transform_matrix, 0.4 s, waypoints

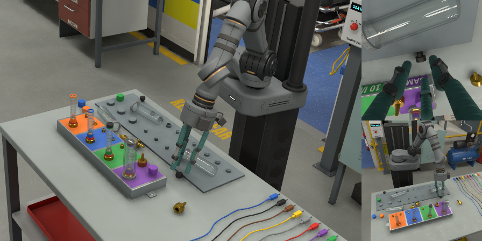R 487 330 48, 30 6 -95, -63 76 -15, 38. Base. Camera 1232 1496 990, -46 -74 -50, -87 48 9
matrix: -0.711 -0.634 0.305 0.487 -0.649 0.758 0.062 0.330 -0.270 -0.154 -0.950 0.048; gripper: 0.038
base: 0.000 0.000 0.000

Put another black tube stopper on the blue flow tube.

matrix: -0.711 -0.634 0.304 0.496 -0.649 0.758 0.061 0.333 -0.270 -0.154 -0.951 0.019; gripper: 0.037
